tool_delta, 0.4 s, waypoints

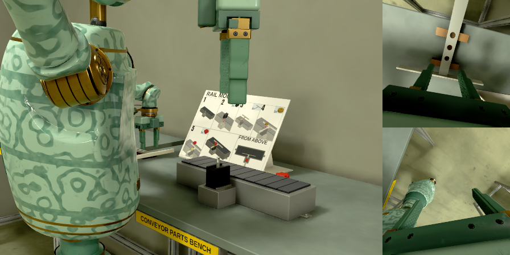R 53 52 568, 0 100 0, 2 0 -100, 110. L -161 391 1736, 1 100 -1, 74 0 67, 54. Base. Camera 442, 0 18 98, 100 -2 0

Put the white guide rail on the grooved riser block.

R500500500 L504497524500501501500 B500500500
